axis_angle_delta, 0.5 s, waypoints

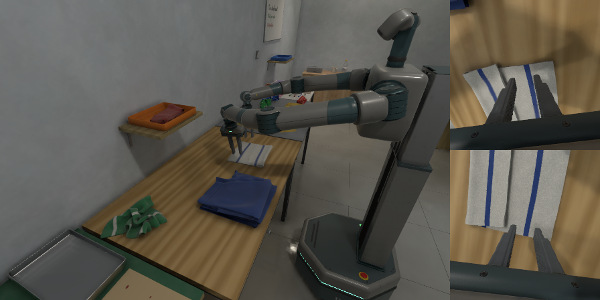R 727 -112 820, -17 13 -98, 98 6 -16, 34. L 712 129 819, -15 -14 -98, 99 2 -16, 34. Base. Camera 257 1233 1479, 38 -79 -48, -90 -43 -1

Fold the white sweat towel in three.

right position: 4.7 -0.1 -2.3; rotation: 0.05 -0.97 -0.23 6.9
left position: 4.8 -0.2 -2.3; rotation: 0.04 -0.97 0.25 6.9
base: 0.0 0.0 0.0
